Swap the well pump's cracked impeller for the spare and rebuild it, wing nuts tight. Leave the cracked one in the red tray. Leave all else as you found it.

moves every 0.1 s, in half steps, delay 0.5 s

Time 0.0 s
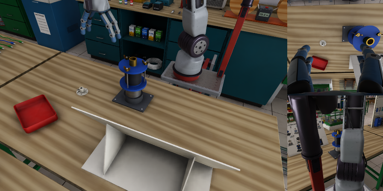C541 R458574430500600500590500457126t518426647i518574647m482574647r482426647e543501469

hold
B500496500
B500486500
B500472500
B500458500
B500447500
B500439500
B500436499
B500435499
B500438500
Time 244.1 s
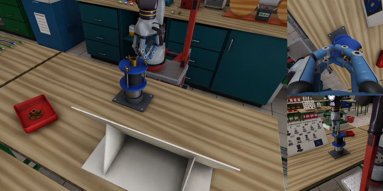C541 R504588418500600499422499437000t518492646i518505646m482509645r482493645e517497507

R503476527i500503500
hold
hold
Rm500499500r500501500
hold
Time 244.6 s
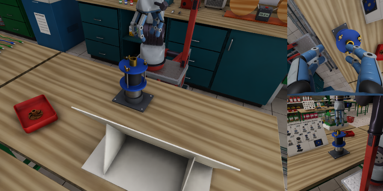C541 R506571427500600499422499437058t518463647i518536646m482538647r482462647e518498520

hold
hold
hold
hold
hold
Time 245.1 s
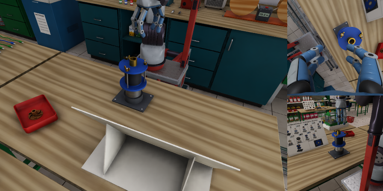C541 R506569430500600499422500437060t518462646i518538647m482539646r482461646e519499523

hold
hold
hold
hold
hold
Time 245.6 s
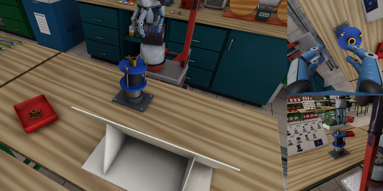C541 R506569430500600500422500437060t518462646i518538647m482539646r482461646e519499523

done
